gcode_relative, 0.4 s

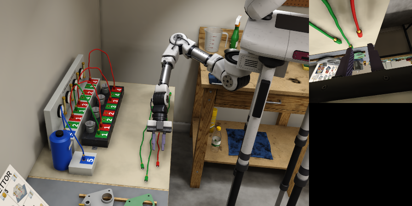R 492 329 67, -23 68 -69, -94 -34 -2, 29. Base. Camera 166 1473 1087, 25 -80 -55, -94 -33 5

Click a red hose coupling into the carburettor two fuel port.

G91 G1 X-3.9 Y11.0 Z-16.7 A1.0 B1.2 C-0.9 S29.1
